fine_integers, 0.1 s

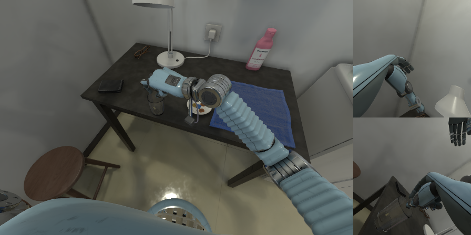R 502 173 116, 32 28 -91, 18 92 35, 0, tips 17 74 127, 17 104 127, 7 71 77, -9 64 67, -21 61 59. L 513 317 455, 80 -35 -48, -55 -74 -38, 108, tips 16 -23 126, 25 -155 127, 7 -155 127, -11 -156 122, -28 -156 103. Camera 155 15 478, 57 12 -82, 20 -98 0
50170,17270,11598,3404,27925,4633,0,1686,7372,12658,1693,10401,12699,696,7111,7685,-927,6358,6722,-2130,6103,5908,51284,31694,45476,-24386,11269,-15915,10800,1608,-2285,12634,2492,-15526,12730,652,-15508,12731,-1138,-15583,12245,-2799,-15569,10314

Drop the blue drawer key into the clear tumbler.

50200,17294,11567,3405,27925,4633,0,1659,7392,12653,1613,10464,12780,700,6962,7967,-928,6363,6962,-2029,6098,6064,51297,31668,45478,-24384,11272,-15921,10800,1608,-2285,12634,2492,-15526,12730,652,-15508,12731,-1138,-15583,12245,-2799,-15569,10314
